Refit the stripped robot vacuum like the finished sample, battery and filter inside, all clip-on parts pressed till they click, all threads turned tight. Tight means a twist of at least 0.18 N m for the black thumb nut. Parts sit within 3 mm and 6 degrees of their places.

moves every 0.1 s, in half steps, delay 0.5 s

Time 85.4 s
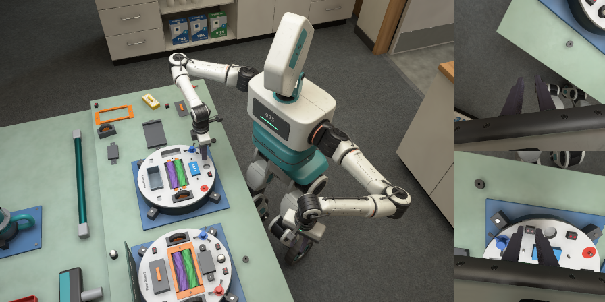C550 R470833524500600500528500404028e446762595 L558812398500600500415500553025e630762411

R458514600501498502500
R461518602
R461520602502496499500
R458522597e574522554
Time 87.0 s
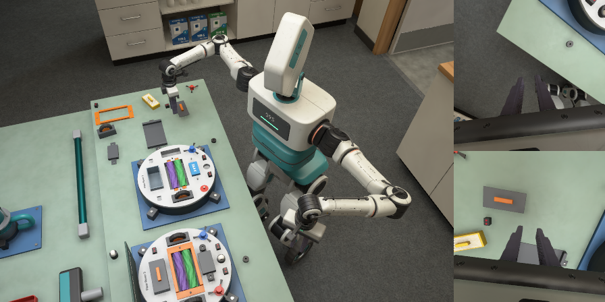C550 R429842607500600500536500407031e492775647 L558812398500600500415500553025e630762412

R487532520
R496520505
hold
hold
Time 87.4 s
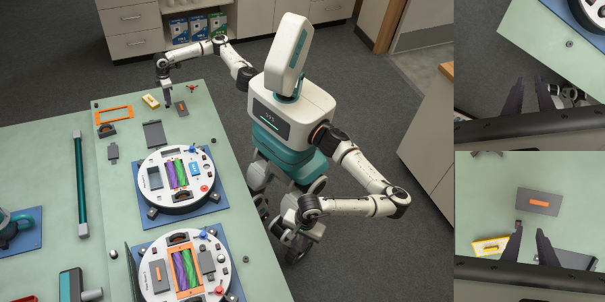C550 R419847627501600499538499407031e491775646 L558812398500600500415500553025e630761412

hold
R502516499
R503532501
R503532501
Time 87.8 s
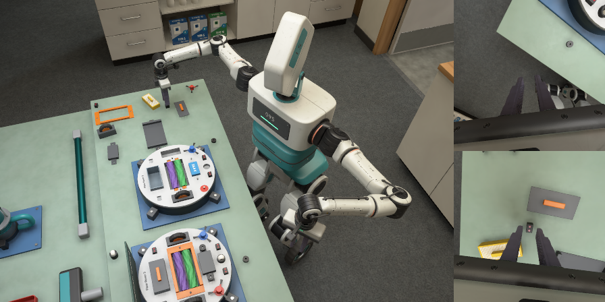C550 R417852629500600500538500407031e490775646 L558812398500600500415500553025e630761412

R500524500
R500512500
hold
hold
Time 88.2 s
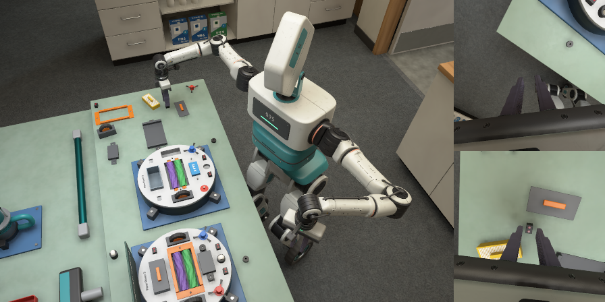C550 R418855629500600500538500407031e490775646 L558812398500600500415500553025e630761412

R500500500500502500469
hold
hold
hold
